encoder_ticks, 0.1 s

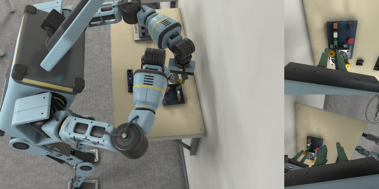R joints 131 31 -83 104 -76 100 139, 467 -113 182, 1 0 -100, -89 -45 -1, 29. L joints 126 7 -98 64 -80 87 -48, 594 23 70, 0 0 -100, -97 24 0, 20. Torso joints 386. Base. Camera 386 -881 1272, 2 57 -82, 100 -8 -3
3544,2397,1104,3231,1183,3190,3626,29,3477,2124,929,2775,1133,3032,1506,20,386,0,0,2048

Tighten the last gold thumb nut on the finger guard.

3544,2397,1104,3231,1183,3190,3626,29,3468,2126,945,2776,1118,3041,1219,0,386,0,0,2048
